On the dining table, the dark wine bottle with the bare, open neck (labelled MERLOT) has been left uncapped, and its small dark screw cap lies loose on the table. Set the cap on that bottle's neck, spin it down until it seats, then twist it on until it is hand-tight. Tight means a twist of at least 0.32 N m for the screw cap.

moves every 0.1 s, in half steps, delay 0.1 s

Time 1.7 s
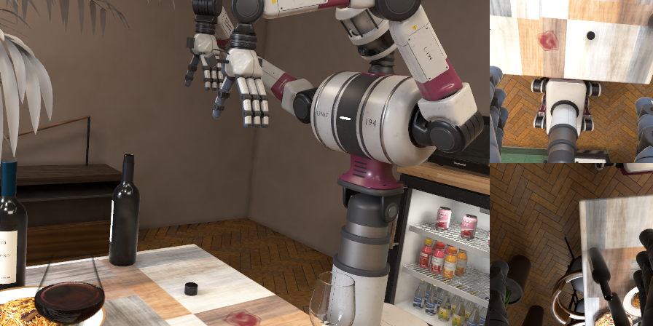C510 R474510643500600500558500419126t500425645i523574647m500574647r477574647e505488706 L502522534500600500442500581126t500576645i523426647m500426647r477426647e580450537

hold
Rr500503499
Rr500511495
R500500500r500517491
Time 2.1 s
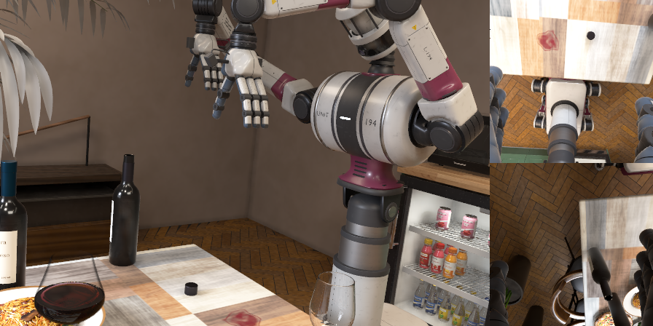C510 R474510643500600500558500419126t500425645i523574647m500574647r477575646e505488706 L502522534500600500442500581126t500576645i523426647m500426647r477426647e580450537

Rr500519489
Rr500514491
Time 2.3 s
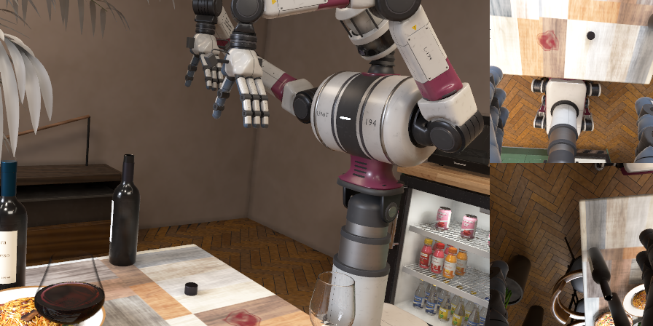C510 R474510643500600500558500419126t500425645i523574647m500574647r477585641e505488706 L502522534500600500442500581126t500576645i523426647m500426647r477426647e580450537

Rr500512491
Rr500509493
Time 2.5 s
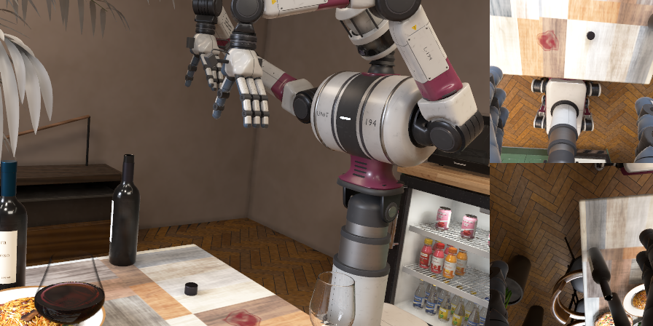C510 R474510643500600500558500419126t500424645i523574647m500574647r477594636e505488706 L502522534500600500442500581126t500576645i523426647m500426647r477426647e580450537

hold
Rt500501500i500499500m500499500r500504497
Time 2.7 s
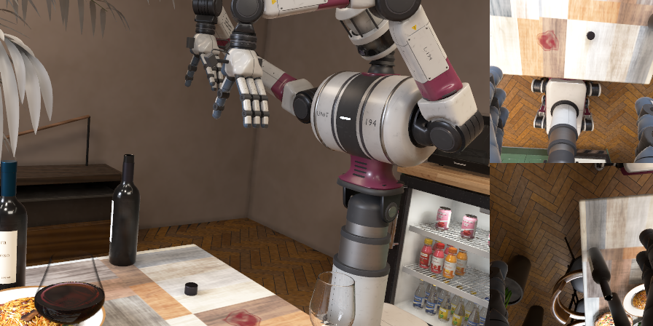C510 R474510643500600500558500419126t500424645i523574647m500574647r477600631e505488706 L502522534500600500442500581126t500576645i523426647m500426647r477426647e580450537

R503506484500492500500t500509500i500491500m500491500 L501498496503496496500
R506516460500478500500t500512500i500488500m500488500e485496483 L504496489505488493500
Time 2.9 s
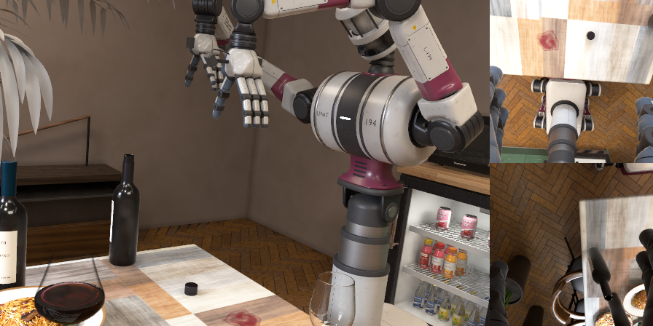C510 R474510643500600500559500419126t500425645i523573647m500573647r477603629e505488706 L502522534500600500441500581126t500576645i523426647m500426647r477426647e580450537

R507528434500466500500t500511500i500489500m500489500 L508496481508482489500
R508538414500462500500t500509499i500490499m500490499 L508492477511480488500
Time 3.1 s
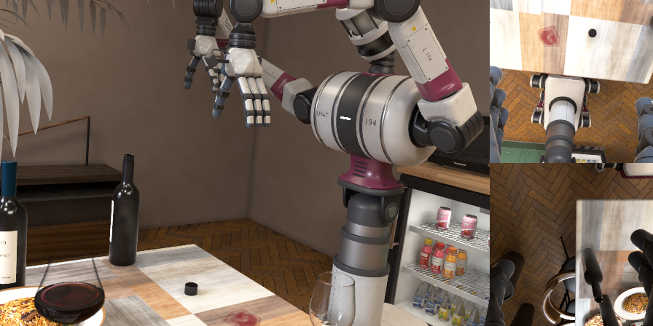C510 R474512638500600500566500425113t500433646i523564647m500564647r477603629e503487705 L502522532503600503437500578126t500576645i523426647m500426647r477426647e579451536

R512542405500460500500t500508499i500489499m500489499 L511492474512478488500
R515546403498458500500t500507500i500489500m500489500 L511492474512478488500
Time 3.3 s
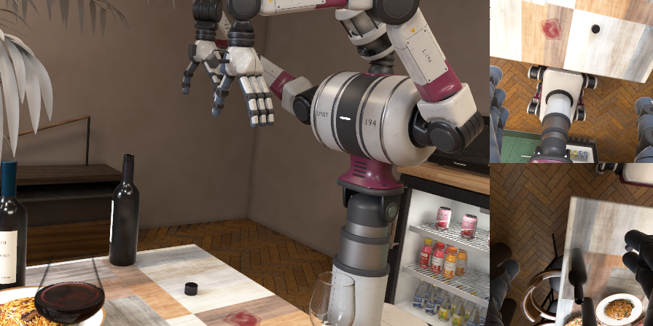C510 R475516628500600501576501435102t500438645i523558647m500558647r477603629e501484700 L503521530507599507431500573126t500576645i523426647m500426647r477426647e578452534

R515548403498458500500t500506500i500488500m500488500 L511492474512478488500
R512550405498458500500t500507500i500489500m500489500 L509492473512478488500
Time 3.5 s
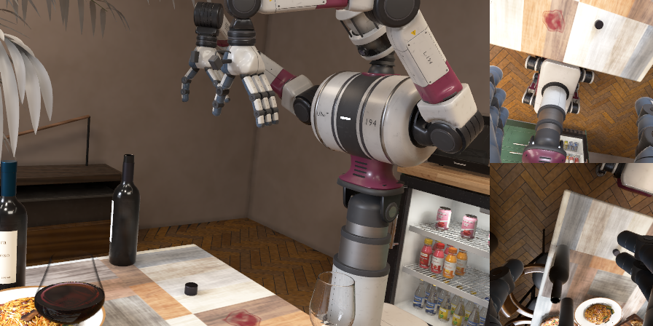C510 R477521618500600501585500448092t500442645i523551647m500551647r477603629e498480694 L505520527511599512426499567126t500576645i523426647m500426647r477426647e577454531

R512554407498458500500t500508500i500495500m500495500e469486429 L509492473512478488500
R512556407496458499500t500509500i500495500m500495500e473486428 L511494474514478489500
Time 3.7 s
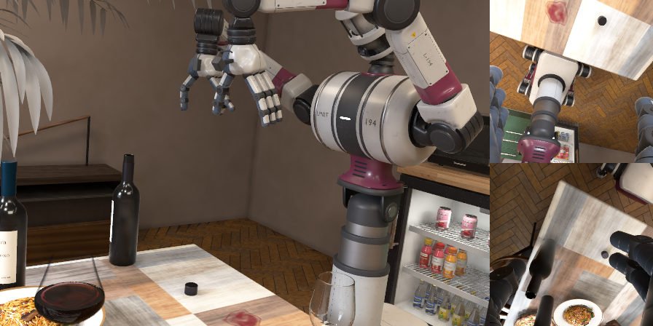C510 R478526608500600501592500462082t500445645i523544647m500544647r477603629e496476686 L506519524513597518420500560126t500576645i523426647m500426647r477426647e576455528

R512558409496458499500t500510500 L511494474514478491500
R511558411498458502500t500499500i500498500m500498500 L512494472516478491500
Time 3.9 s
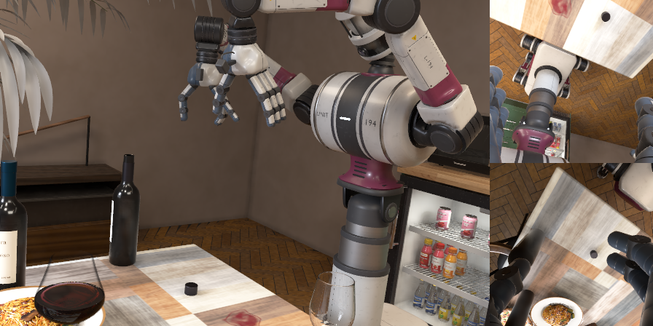C510 R480533598501600501597500476076t500449645i523543647m500543647r477603629e492475678 L507518522515596524416500554126t500576645i523426647m500426647r477426647e576457525

R511562412498458502500t500506500i500492500m500492500r500498502 L512494472516478491500
R510566414498458500500t500502500i500499500m500499500r500499500 L510494471516480491500
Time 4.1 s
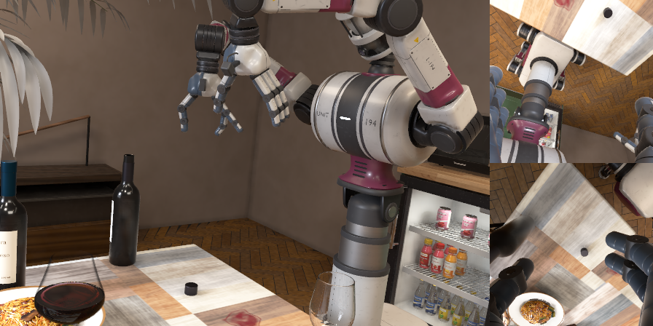C510 R481539589500600501600500491073t500451645i523542647m500542647r477603629e490474669 L508518519516594531411500546126t500576645i523426647m500426647r477426647e576459522

R510570418498458500500t500505500i500501500m500501500 L507494473516480493500
R509572420498458500500t500501500i500502500m500502500r500501499e477530420 L509496473515478495500
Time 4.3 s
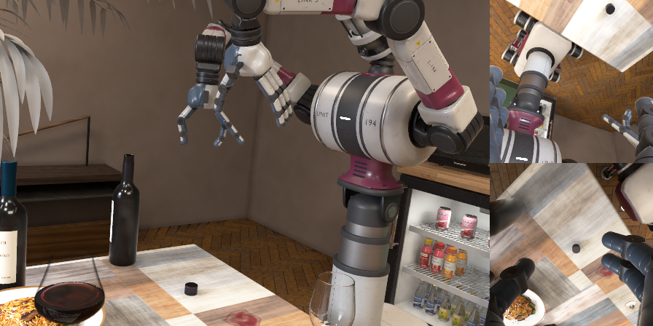C510 R482546580500600501600499507067t500454645i523539647m500539647r477601631e487475660 L509517516516591538408500540126t500576645i523426647m500426647r477426647e576461518

R509574422498458502500t500503500i500502500m500502500r500504496e479538421 L512496472515478495500
R509578424498460502500r500504496 L510496471517478495500
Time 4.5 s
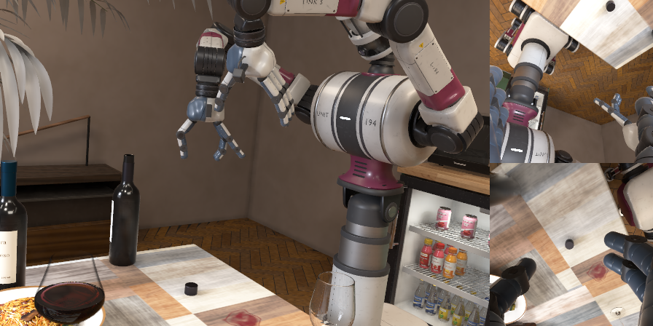C510 R483554571501600501598499522068t500455645i523540647m500540647r477599632e485477651 L510516513514589544405500532126t500576645i523426647m500426647r477426647e577462515

R508582428498460500500r500504496 L508498471517478495500
R507582430498458500500r500502498 L510498471517478495500
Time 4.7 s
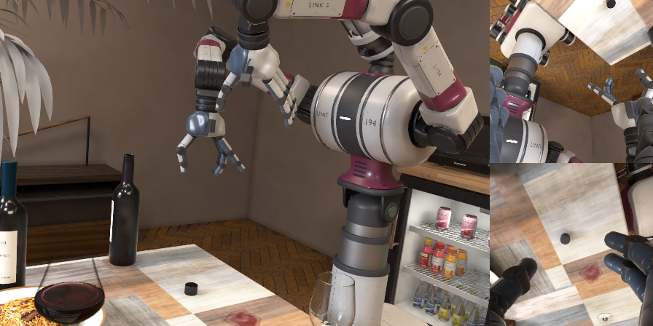C510 R484562563500600501593499536067t500456645i523541647m500541647r477600632e483482642 L511516511512585551403500524126t500576645i523426647m500426647r477426647e578463511

R508584436498458502500 L510498471517478497500
R506588440498458502500 L508498471517478497500
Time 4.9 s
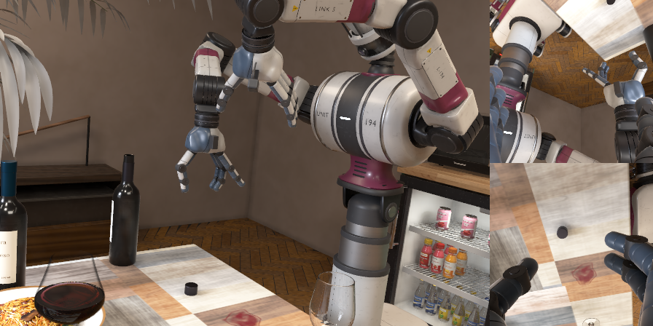C510 R485571556501600501587499550067t500456645i523541647m500541647r477599632e483486633 L512516508509582557401500516126t500576645i523426647m500426647r477426647e579465508

R504586446498458502500e499558441 L505500473517478497500
R503578454498458502500e499562451 L505502474516478499500
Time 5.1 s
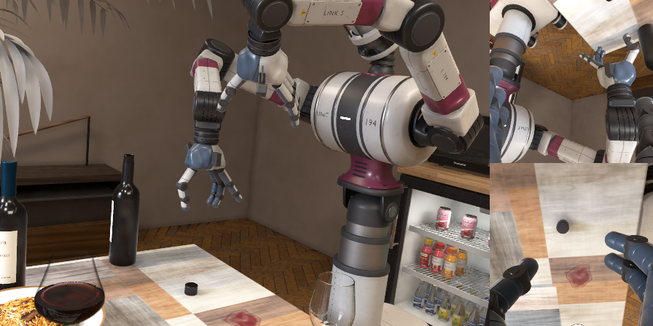C510 R486580550501600501578499563067t500457645i523541647m500541647r477599632e483492625 L513515505505578562400500508126t500576645i523426647m500426647r477426647e581466504

R503564464498462502500e503546464 L504504480516480501500
R503550474498466502500r500503498e503536472 L505502487514484501500
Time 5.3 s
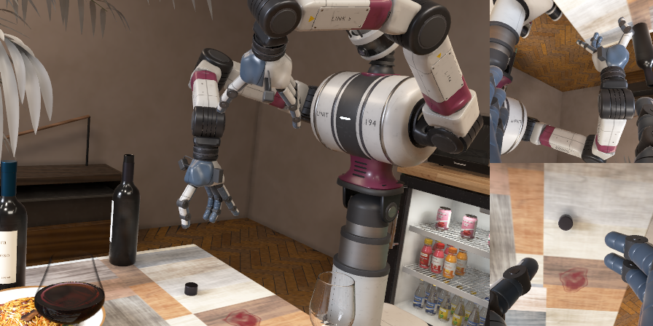C510 R487588546501600501567499574067t500457645i523541647m500541647r477599632e483499620 L513515502500574567400500500126t500576645i523426647m500426647r477426647e583467501

R501532486498478502500 L504502491510488500500
Rr500504496
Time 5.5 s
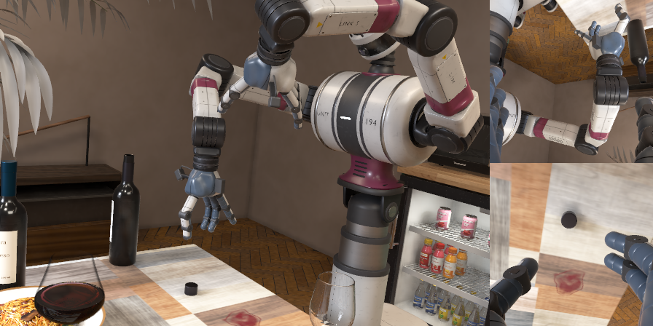C510 R487593543500600501559499581067t500457645i523541647m500541647r477600632e483502616 L514516501496571570400500494126t500576645i523426647m500426647r477426647e585467499

R498500500500498500500r500502498
hold
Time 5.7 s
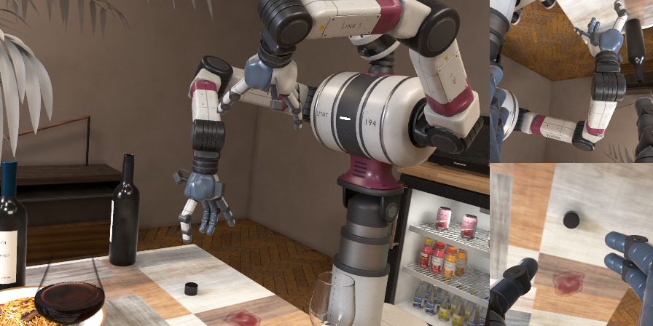C510 R487594543500600500557500582067t500457645i523541647m500541647r477601630e483504616 L513516500495570571400500493126t500576645i523426647m500426647r477426647e586468498

hold
hold
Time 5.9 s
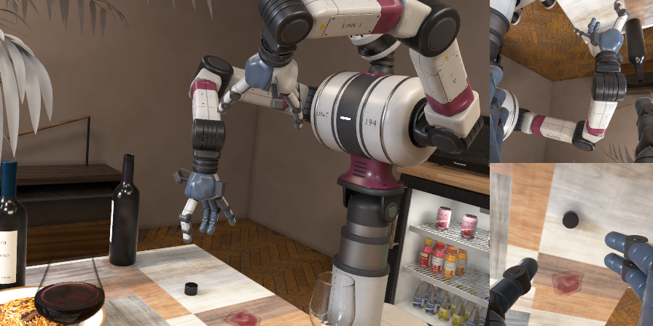C510 R487594543500600500557500582067t500457645i523541647m500541647r477602629e483504615 L514516501495570571400500493126t500576645i523426647m500426647r477426647e586468498

R500508500e506486491 L498506500
R500524500e513474476 L498522500e491514504
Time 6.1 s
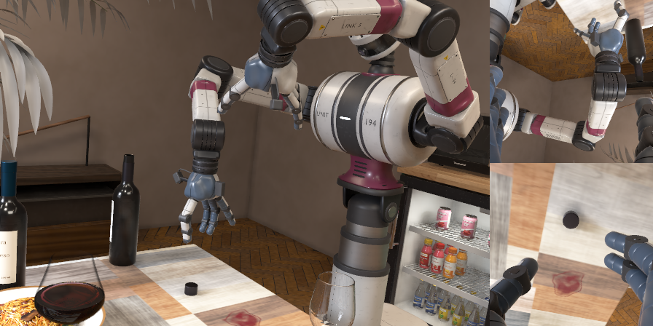C510 R487594543500600500557500582067t500457645i523541647m500541647r477602629e483504615 L513516501495570571400500493126t500576645i523426647m500426647r477426647e586468498

R500544500500500498500e513480466 L496544497500500498500e484524507
R498556500e509496465 L495560495e483530505
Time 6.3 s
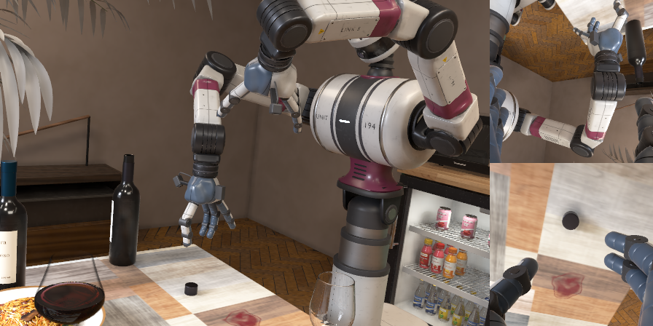C510 R487597543500600500557500582067t500457645i523541647m500541647r477602629e484501613 L513519501495570571400500493126t500576645i523426647m500426647r477426647e585469498

R498558500e507506465 L494560497502500498500e485528503
R502554502e505512466 L500554500e487522504
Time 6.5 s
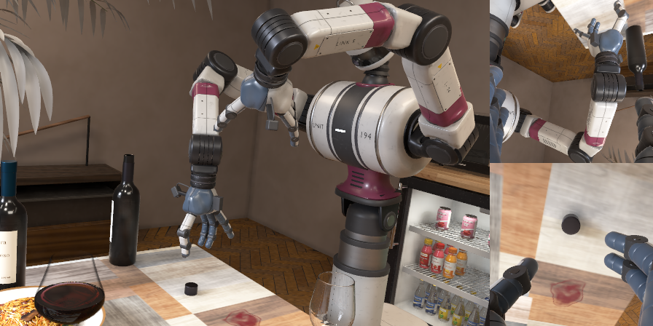C510 R487604543501600500557499582067t500457645i523541647m500541647r477602629e485501609 L512526500496570572400501493126t500576645i523426647m500426647r477426647e583472499

R500540500e501510474 L502540500e493516505
R500532500e498508477 L502532502e495512507
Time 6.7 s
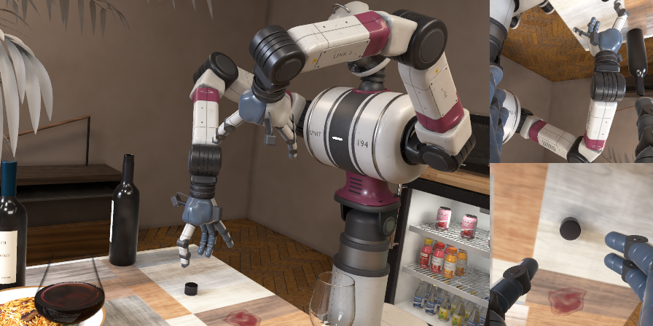C510 R487610543501600500557499582067t500457645i523541647m500541647r477602629e486502606 L513532500496569572400501493126t500576645i523426647m500426647r477426647e582475499

R500522500e499500482 L504522503498500502500e498508510
R498504500500500502500e507488487 L506502503e504498513
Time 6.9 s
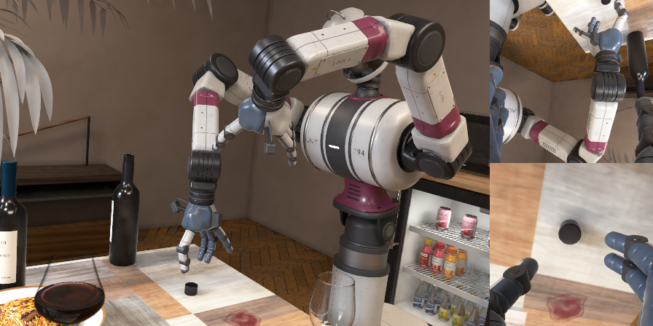C510 R487613543501600500557499582067t500457645i523541647m500541647r477602629e486503604 L513535500496569572400501493126t500576645i523426647m500426647r477426647e581476499

R500494500 Le502496509
hold
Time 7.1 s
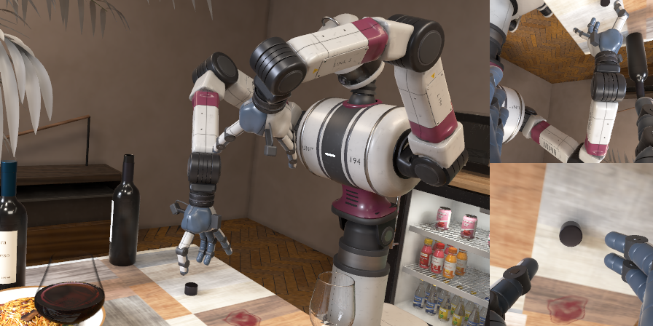C510 R487613543500600500557500582067t500457645i523541647m500541647r477602629e486502602 L513535500495570571400500492126t500576645i523426647m500426647r477426647e581476501

R502502500500500500500 L500502500500502500500
R498506500 L496506497
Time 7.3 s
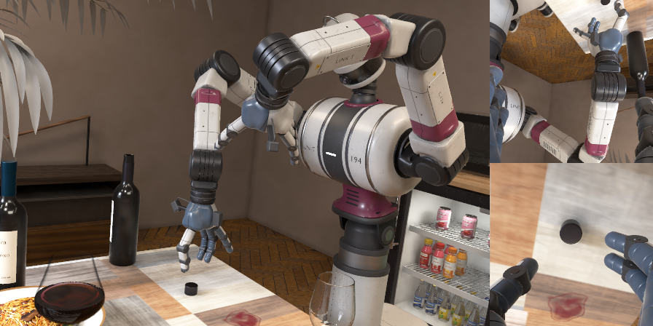C510 R487612543500600500557500582067t500457645i523541647m500541647r477602629e487501602 L514534501495570571400500493126t500576645i523426647m500426647r477426647e582475501

R498506500t500503500i500497500m500497500 L498504500500500500500
R497526504t500504500i500495500m500495500
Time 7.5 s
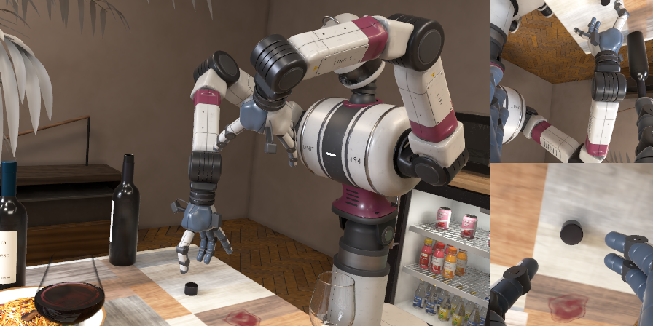C510 R487613543500600500557500582067t500457645i523541647m500541647r477602629e487501602 L513534500495570571400500493126t500576645i523426647m500426647r477426647e581476501

R495554505t500505500
R495568503t500505500i500495500m500495500
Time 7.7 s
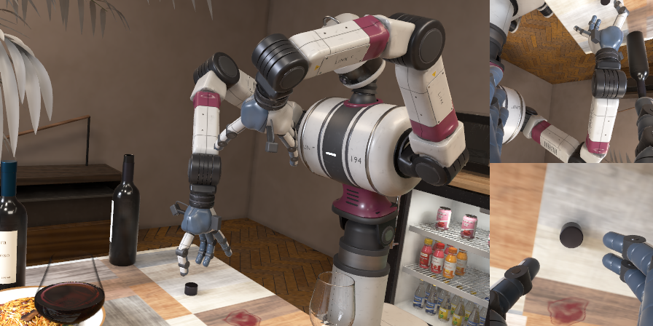C510 R486616543500600500557500582062t500459645i523538647m500538647r477602629e486502601 L514534501495570571400500493126t500576645i523426647m500426647r477426647e582475501

R498564502t500505500i500495500m500495500
R500546500t500505500i500495500m500495500
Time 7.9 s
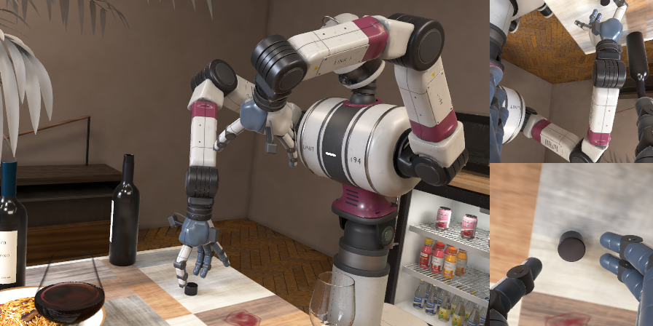C510 R486623543500600500557500582057t500461645i523536647m500536647r477602629e486507599 L513535501495570571400500493126t500576645i523426647m500426647r477426647e581476501

R500530500t500505500i500495500m500495500
R498518500t500505500i500495500m500495500
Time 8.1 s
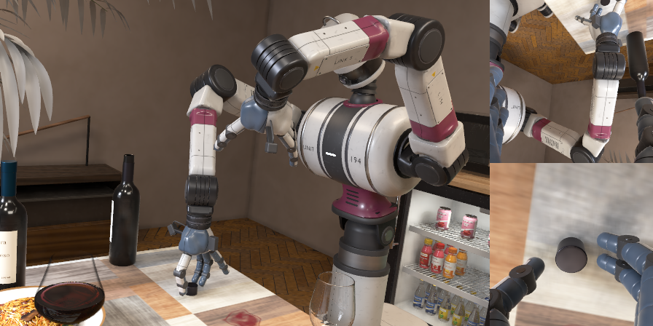C510 R486628543500600500557500582052t500464645i523533647m500533647r477602629e485510597 L513534501495570571400500493126t500576645i523426647m500426647r477426647e582476501

Rt500506500i500495500m500495500
Rt500506500i500495500m500495500
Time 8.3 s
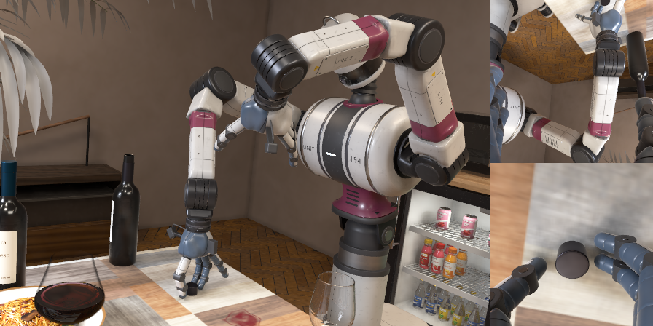C510 R486629543500600500557500582046t500466645i523530647m500530647r477602629e485512597 L513534501495570571400500493126t500576645i523426647m500426647r477426647e582476501

Rt500506500i500495500m500495500
Rt500506499i500495500m500495500
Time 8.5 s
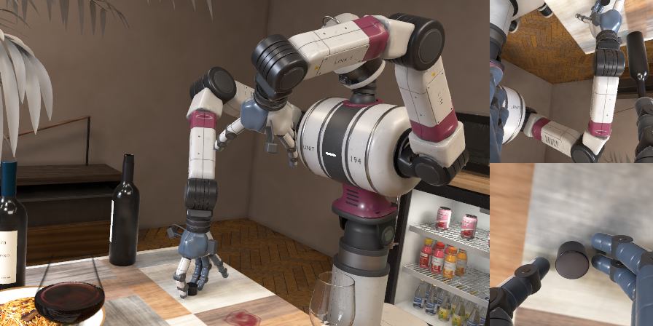C510 R486629543500600500557500582040t500470646i523527647m500527647r477602629e485512596 L513534501495570571400500493126t500576645i523426647m500426647r477426647e581476501

R500502500t500506499i500495500m500495500
Rt500506500i500495500m500495500
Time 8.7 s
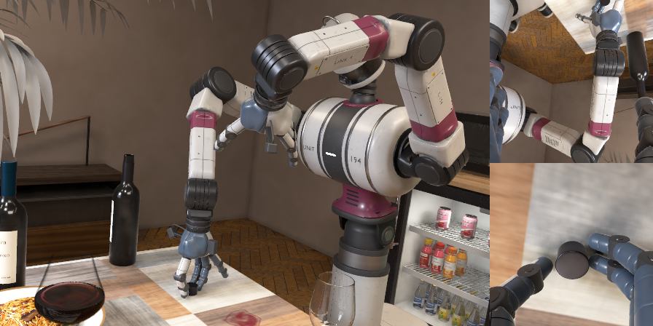C510 R486629543500600500557500582035t500473645i523525647m500525647r477602629e485512596 L513534501495570571400500493126t500576645i523426647m500426647r477426647e581476501

Rt500505500i500495500m500495500
Rt500505500i500495500m500495500
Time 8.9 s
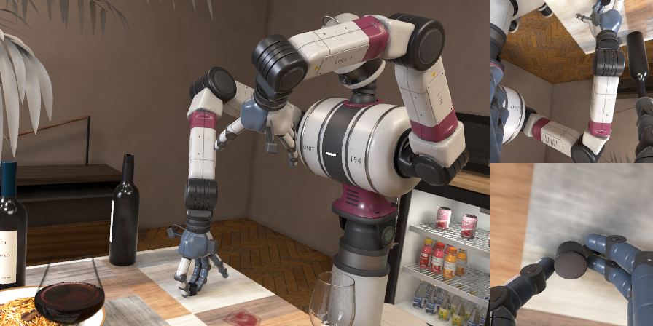C510 R486629543500600500557500582029t500475645i523522647m500522647r477602629e485512596 L513534501495570571400500493126t500576645i523426647m500426647r477426647e581476501

Rt500500499i500495500m500499500
R500500500t500499500i500495500 Lt500497500i500504500m500504500r500504500
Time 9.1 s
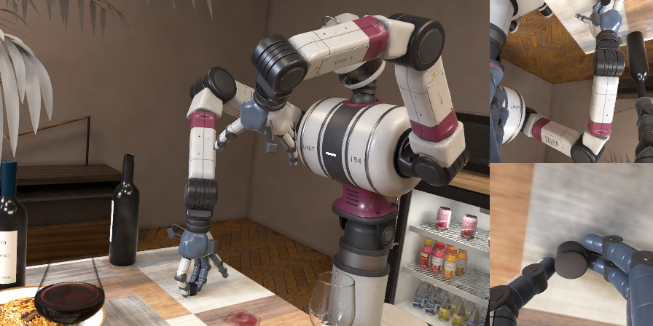C510 R486629543500600500557500582028t500477645i523519647m500522647r477602629e485512596 L513534501495570571400500493126t500576645i523426647m500426647r477426647e581476501

R500480500500498502500i500495500 Lt500495500i500505500m500505500r500505500
R500456500499498506500i500495500 L498502502t500495500i500505500m500505500r500505500
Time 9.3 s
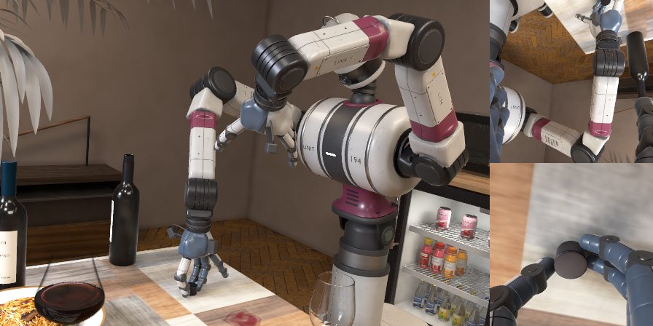C510 R486629543500600500557500582029t500475645i523516647m500522647r477602629e485512596 L513534501495570571400500493126t500574645i523428647m500428647r477428647e581476501

R500428502497498507500i500495500 L489514514504494501500t500498500i500501500m500501500r500501500
R499410506497498507500i500497500 L474530532510488502500t500491502i500504501m500504501r500504501
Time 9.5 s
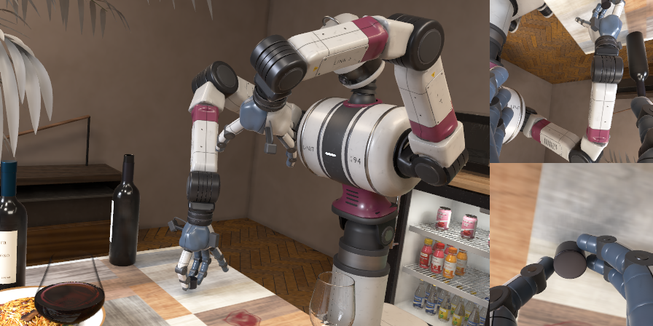C510 R486623543497600499556502583029t500475645i523514647m500522647r477602629e486508597 L513535501495570571400500492122t500571645i523431647m500431647r477431647e581476501

R494398509497498507500t500510497i500494497m500492498r500498502 L456548549514484501500t500499500i500501500m500501500r500501500
R490392510498496508500t500520493i500487494m500485495r500494505 L443560560514482501500t500492502i500505501m500505501r500505501
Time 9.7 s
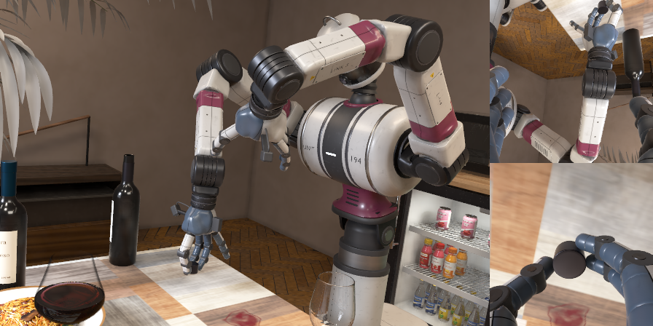C510 R485613544494600497556505583029t500475645i523513647m500522647r477602629e488500600 L509539505490567574401500487118t500568646i523432647m500432647r477432647e581476501

R488390512498496508500t500527488i500482491m500480492 L438564565514480503500t500501500i500500499m500500499r500500499
R484390517499498506500t500525489r500494505 L438564567513478505500t500502499
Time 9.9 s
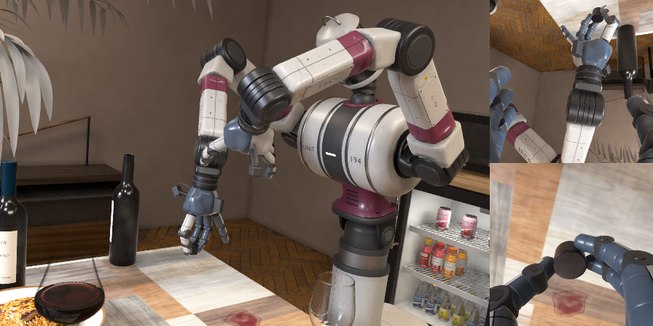C510 R484601545491600496554508584025t500477645i523512646m500520647r477599632e490492605 L503545512486563577402501481114t500566646i523434647m500434647r477434647e577478502

R479394522497498506500t500525489i500482492m500479492r500494505 L440564568515478505500i500498499m500498499r500498499
R475396526497498507500t500524490r500493505 L438562569515480505500
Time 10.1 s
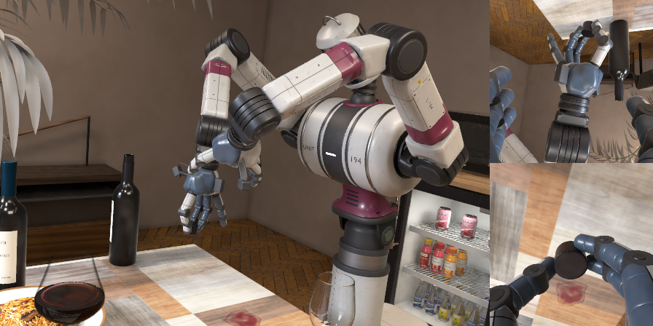C510 R482589547489599495553510584024t500478644i523512646m500520647r477596634e492485612 L496552519479558578404501474116t500568646i523434647m500434647r477434647e574481502

R469400533498496508500r500493505e508462573 L438562569513480507500
R464402538498496508500 L438560569513478507500
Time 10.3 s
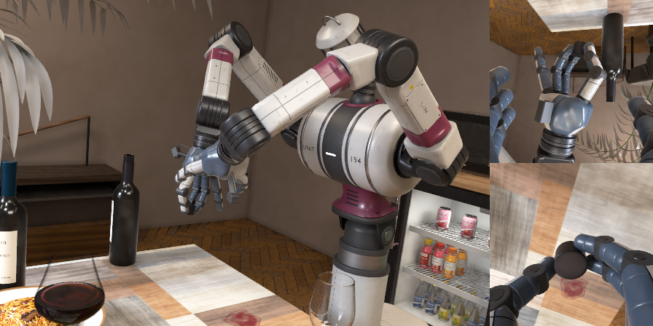C510 R479578550486599493552513584024t500478644i523512646m500520647r477592638e494479619 L489558526473554580406501467118t500569645i523433646m500433646r477433646e570484502

R456410547498498508500r500495503e498482583 L437560571513478507500
R451418554498498508500e480506592 L435558571513480507500
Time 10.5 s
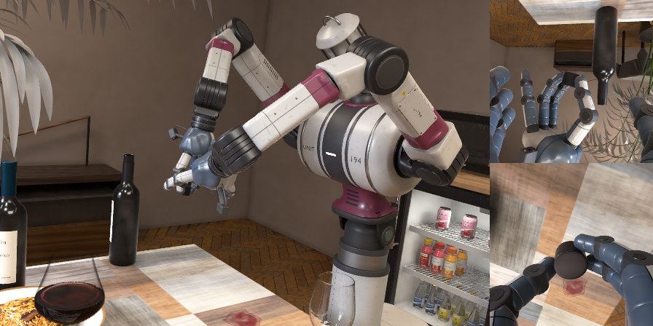C510 R475568555483598492550515585024t500478644i523512646m500520647r477589640e494476628 L483565534466549580408501460118t500569645i523433646m500433646r477433646e566488502

R443428560497498507500e464530601 L435558571513480509500
R436438565497498507500r500496502e460544600 L433554573515478509500
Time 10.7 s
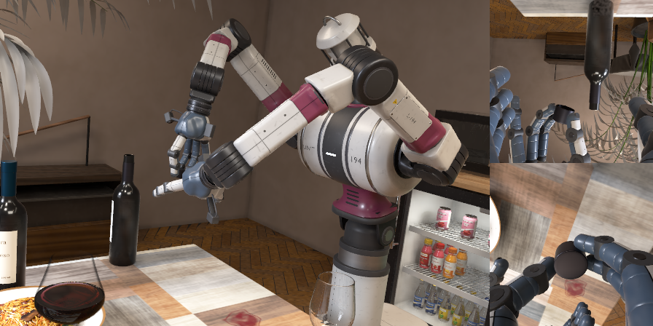C510 R470559561481598491549518585024t500478644i523512646m500520647r477586641e493476637 L476571541459545580411501454118t500569645i523433646m500433646r477433646e562494503

R431450570498498508500e461556596 L433550575513478509500
R428464576498496508500e471556588 L433548573513480509500
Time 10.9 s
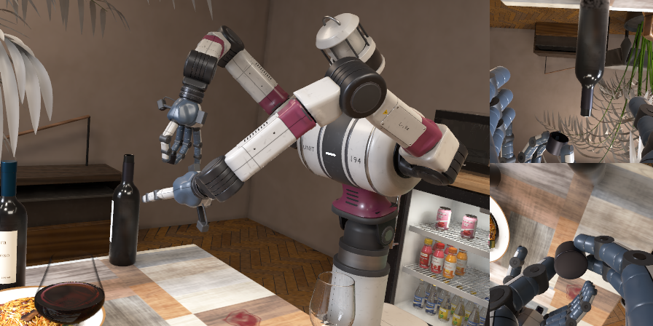C510 R463553568478597489548520585024t500478644i523512646m500520647r477585642e488480649 L469576549452539579415501448119t500569645i523433646m500433646r477433646e558500503

R431480572498498508500r500496502e483548578 L438542569512480511500
R439490564497498507500e485550566 L445534561512478511500
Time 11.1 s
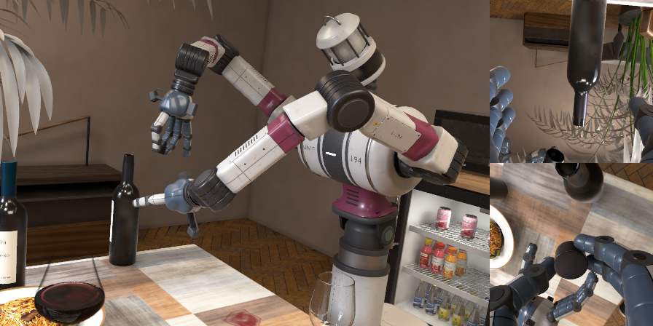C510 R455549576476596488546522586024t500478644i523512646m500520647r477583643e485486659 L462581557446534577418501442119t500569645i523433646m500433646r477433646e554507504

R452496550498498508500e490542553 L458524547510480510500
R464500538498498508500 L468516537509484508500
